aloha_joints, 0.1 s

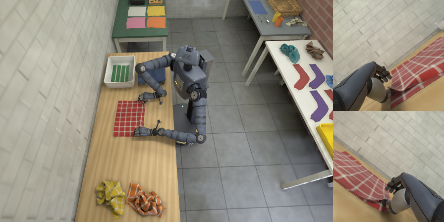R joints 105 -6 -142 128 40 -115 164, 460 -91 38, 63 -20 -75, 71 -24 66, 25, tips 15 28 124, 21 68 126, 4 69 125, -13 67 122, -28 71 110. L joints 35 57 -53 107 6 -13 57, 608 188 36, 58 -34 -74, -64 38 -67, 25, tips 15 -28 124, 21 -68 125, 4 -67 125, -13 -69 122, -28 -70 110. Torso joints 589. Base. Camera 660 885 1423, -23 -48 -85, -90 44 -1
[0.618, 1.002, -0.924, 1.861, 0.099, -0.221, 0.993, 0.26, 0.015, -0.028, 0.124, 0.021, -0.068, 0.125, 0.004, -0.067, 0.125, -0.013, -0.069, 0.122, -0.028, -0.070, 0.110, 1.838, -0.099, -2.476, 2.239, 0.692, -2.000, 2.870, 0.26, 0.015, 0.028, 0.124, 0.021, 0.068, 0.126, 0.004, 0.069, 0.125, -0.013, 0.067, 0.122, -0.028, 0.071, 0.110, 0.589, 0.000, 0.000, 0.000]

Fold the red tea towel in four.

[0.612, 1.005, -0.919, 1.867, 0.097, -0.220, 0.995, 0.41, 0.015, -0.020, 0.124, 0.021, -0.074, 0.125, 0.004, -0.074, 0.126, -0.012, -0.073, 0.122, -0.028, -0.075, 0.109, 1.829, -0.081, -2.463, 2.247, 0.670, -2.007, 2.845, 0.41, 0.015, 0.020, 0.124, 0.021, 0.074, 0.125, 0.004, 0.073, 0.125, -0.013, 0.074, 0.122, -0.028, 0.075, 0.110, 0.588, 0.000, 0.000, 0.000]
